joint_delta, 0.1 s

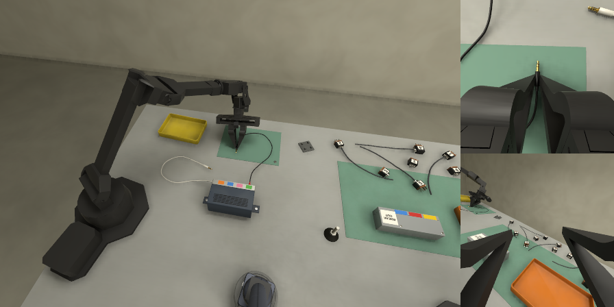R joints -69 -7 145 75 101 21, 297 -551 203, 78 63 -3, 60 -73 33, 66. L joints 26 41 73 21 88 31, 426 206 12, -47 -17 -86, -19 98 -8, 6. Camera -90 28 659, 57 23 -79, 37 -93 0

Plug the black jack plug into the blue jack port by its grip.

L508483514502501506494
